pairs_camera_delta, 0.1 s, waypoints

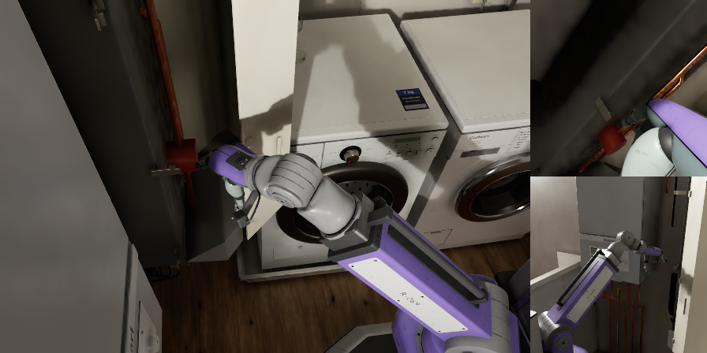R -89 17 862, -24 41 88, -69 -71 15, 65, tips 15 -10 122, 16 103 119, 7 36 87, -9 31 78, -19 32 71. Camera 1850, 0 -62 -78

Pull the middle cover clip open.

position x=+0 y=-21 z=+30 rotation rx=+0.5 ry=-2.2 rz=-2.7 grip=+1 thumb thumb_x=+0 thumb_y=+0 thumb_z=+0 index index_x=+0 index_y=+0 index_z=+0 middle middle_x=+0 middle_y=+0 middle_z=+1 ring ring_x=+0 ring_y=+0 ring_z=+0 little little_x=+1 little_y=+0 little_z=+0
